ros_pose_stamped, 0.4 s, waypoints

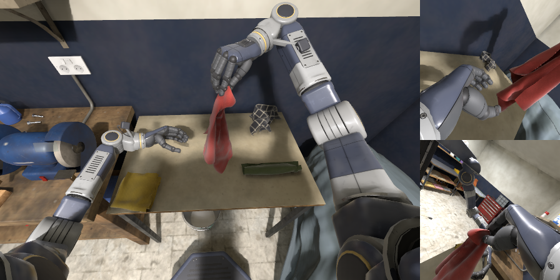R 493 -58 1249, -31 44 -84, -47 70 54, 0, tips 15 37 125, 20 51 126, 5 51 126, -12 47 122, -28 49 109. L 523 85 998, -38 -87 -30, -91 40 -1, 50, tips 15 -14 125, 21 -79 125, 4 -79 125, -13 -80 121, -28 -81 109. Base. Head -3 50. Camera 112 -4 1504, 64 -4 -77, -5 -100 0
right_pose: {position: {x: 0.4929, y: -0.0577, z: 1.2486}, orientation: {x: 0.282, y: -0.918, z: -0.267, w: 0.084}}
right_gripper: {position: 0.0000}
right_thumb: {thumb_x: 0.0153, thumb_y: 0.0368, thumb_z: 0.1252}
right_index: {index_x: 0.0204, index_y: 0.0512, index_z: 0.1259}
right_middle: {middle_x: 0.0046, middle_y: 0.0505, middle_z: 0.1258}
right_ring: {ring_x: -0.0123, ring_y: 0.0473, ring_z: 0.1220}
right_little: {little_x: -0.0281, little_y: 0.0491, little_z: 0.1094}
left_pose: {position: {x: 0.5232, y: 0.0846, z: 0.9975}, orientation: {x: 0.439, y: -0.677, z: 0.324, w: 0.493}}
left_gripper: {position: 0.0500}
left_thumb: {thumb_x: 0.0151, thumb_y: -0.0143, thumb_z: 0.1247}
left_index: {index_x: 0.0209, index_y: -0.0794, index_z: 0.1253}
left_middle: {middle_x: 0.0043, middle_y: -0.0792, middle_z: 0.1249}
left_ring: {ring_x: -0.0127, ring_y: -0.0805, ring_z: 0.1212}
left_little: {little_x: -0.0277, little_y: -0.0814, little_z: 0.1089}
base: {forward: 0.0000, left: 0.0000, turn_left: 0.000}
head: {pan: -0.054, tilt: 0.872}

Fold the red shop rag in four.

right_pose: {position: {x: 0.4847, y: -0.0684, z: 1.2426}, orientation: {x: 0.320, y: -0.908, z: -0.255, w: 0.095}}
right_thumb: {thumb_x: 0.0173, thumb_y: 0.0617, thumb_z: 0.1153}
right_index: {index_x: 0.0195, index_y: 0.0365, index_z: 0.1199}
right_middle: {middle_x: 0.0049, middle_y: 0.0437, middle_z: 0.1222}
right_ring: {ring_x: -0.0123, ring_y: 0.0476, ring_z: 0.1216}
right_little: {little_x: -0.0271, little_y: 0.0499, little_z: 0.1094}
left_pose: {position: {x: 0.5204, y: 0.0703, z: 0.9961}, orientation: {x: 0.392, y: -0.705, z: 0.289, w: 0.515}}
left_thumb: {thumb_x: 0.0152, thumb_y: -0.0139, thumb_z: 0.1247}
left_index: {index_x: 0.0209, index_y: -0.0795, index_z: 0.1253}
left_middle: {middle_x: 0.0043, middle_y: -0.0793, middle_z: 0.1247}
left_ring: {ring_x: -0.0127, ring_y: -0.0803, ring_z: 0.1212}
base: {forward: -0.0001, left: 0.0002, turn_left: 0.000}
